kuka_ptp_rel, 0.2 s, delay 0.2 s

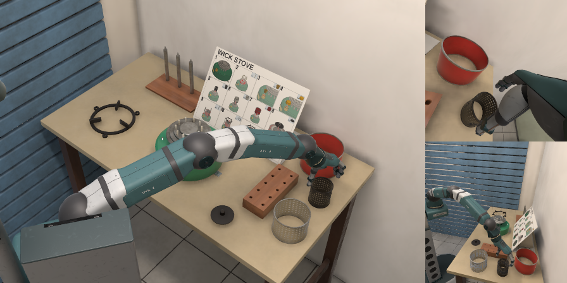R joints 80 67 49 26 0, 214 -761 114, 0 0 -100, 18 -98 0, 90, tips 15 -6 124, 21 99 125, 4 99 125. Torso joints 667. Base. Camera -827 -122 1427, 69 -17 -70, -24 -97 0

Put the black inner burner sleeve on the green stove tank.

PTP_REL {A1 0.01, A2 1.44, A3 -0.38, A4 -1.08, A5 0.00}
GRIP(90.4)
